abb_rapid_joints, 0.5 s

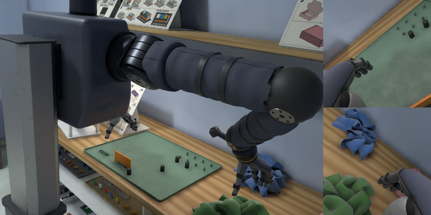R joints 51 95 -96 129 13 -42 88, 359 -403 152, 0 0 -100, 98 -19 0, 96, tips 15 -12 123, 21 106 124, 4 106 125, -13 107 122, -28 104 102. L joints 66 54 -115 136 7 -75 98, 360 165 136, 0 0 -100, -100 10 0, 96, tips 15 26 115, 21 -120 115, 4 -120 117, -12 -120 113, -28 -115 94. Torso joints 830. Base. Camera -450 -694 653, 74 60 -31, 65 -76 8
T_ROB_R: MoveAbsJ [51.3,94.8,-96.0,129.1,12.9,-41.9,87.8], vmax, fine, tool0;
T_ROB_R: g_MoveTo 96.0;
T_ROB_R: Set_thumb [15.0,-12.0,123.1];
T_ROB_R: Set_index [21.1,105.6,124.2];
T_ROB_R: Set_middle [4.0,106.2,125.3];
T_ROB_R: Set_ring [-12.5,106.7,121.6];
T_ROB_R: Set_little [-28.1,104.4,102.2];
T_ROB_L: MoveAbsJ [65.5,54.1,-114.9,136.4,7.1,-74.7,98.5], vmax, fine, tool0;
T_ROB_L: g_MoveTo 96.0;
T_ROB_L: Set_thumb [15.2,26.0,114.5];
T_ROB_L: Set_index [21.0,-119.7,115.3];
T_ROB_L: Set_middle [4.2,-120.4,116.5];
T_ROB_L: Set_ring [-12.1,-120.4,112.5];
T_ROB_L: Set_little [-27.9,-115.1,94.1];
Set_torso [830.2];
Set_base [0.0,0.0,0.0];

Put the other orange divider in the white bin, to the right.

T_ROB_R: MoveAbsJ [51.3,94.9,-95.9,129.1,13.1,-41.9,87.7], vmax, fine, tool0;
T_ROB_L: MoveAbsJ [58.3,43.4,-116.9,129.4,1.0,-79.8,105.6], vmax, fine, tool0;
T_ROB_L: Set_thumb [15.4,26.2,114.3];
T_ROB_L: Set_index [21.1,-119.5,116.0];
T_ROB_L: Set_middle [4.2,-120.1,116.8];
T_ROB_L: Set_little [-28.4,-116.9,92.2];
Set_base [0.0,0.1,0.0];
